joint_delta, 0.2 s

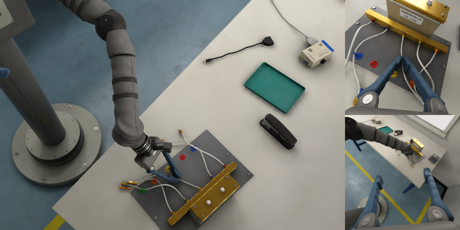R joints 86 53 -47 142 -126 95 -4, 424 -91 367, 58 54 -61, 80 -53 28, 124. L joints 85 12 -111 50 -141 60 62, 833 168 21, 66 19 -73, 29 -96 1, 2. Camera 1066 -107 1133, -33 34 -88, 69 73 3

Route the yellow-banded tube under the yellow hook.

R500499499499499500500500 L501526489539462489540498
